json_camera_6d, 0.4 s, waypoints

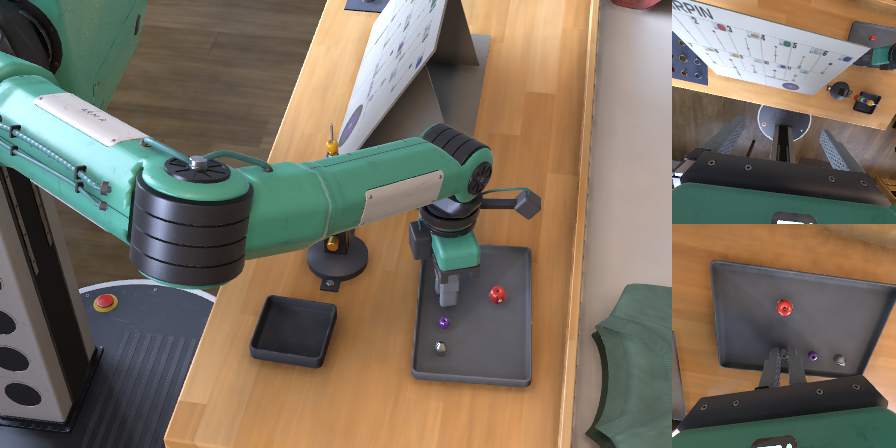R 137 82 1386, 4 72 69, 18 68 -71, 12. L -6 -390 1380, 3 72 70, -16 69 -70, 110. Camera 1901, -3 -72 -70
{"right": {"position": [0.137, 0.082, 1.386], "rotation": [0.983, -0.152, 0.099, 0.176, 0.677, -0.714], "gripper": 0.012}, "left": {"position": [-0.006, -0.390, 1.380], "rotation": [0.986, 0.088, -0.138, -0.161, 0.692, -0.704], "gripper": 0.110}}

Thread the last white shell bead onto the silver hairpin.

{"right": {"position": [0.125, 0.054, 1.358], "rotation": [0.983, -0.153, 0.100, 0.178, 0.678, -0.713], "gripper": 0.008}, "left": {"position": [-0.006, -0.390, 1.381], "rotation": [0.986, 0.088, -0.139, -0.161, 0.692, -0.704], "gripper": 0.110}}
